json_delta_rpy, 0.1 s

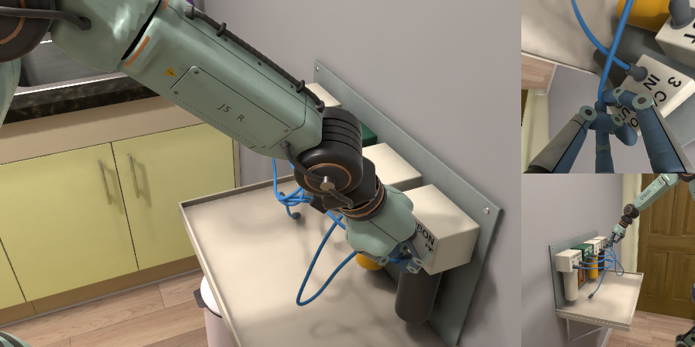R 591 -37 1049, 53 6 -84, 84 9 54, 18, tips 0 27 99, 10 -7 141, -8 -8 141. Camera 270 -487 1564, 20 79 -58, 97 -26 -2

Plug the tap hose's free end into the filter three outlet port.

{"arm": {"position": {"x": -4.1, "y": -0.4, "z": -0.3}, "grip": 0.00}}
